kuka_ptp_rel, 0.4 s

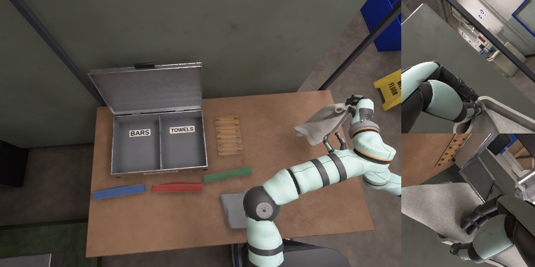R joints 53 65 -53 115 -7 -25 6, 596 -146 1041, 100 0 -5, 0 100 0, 24, tips 13 21 105, 18 58 105, 3 58 105. L joints 115 33 -66 82 67 -81 91, 614 -81 1272, 56 -15 -81, -78 22 -58, 0, tips 12 -31 105, 17 -44 106, 3 -42 106. Torso joints 237. Base. Camera 339 402 1891, 34 -4 -94, -9 -100 0

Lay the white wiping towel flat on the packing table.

R: PTP_REL {A1 -0.09, A2 -0.07, A3 0.17, A4 -0.78, A5 -0.39, A6 0.89, A7 -0.10}
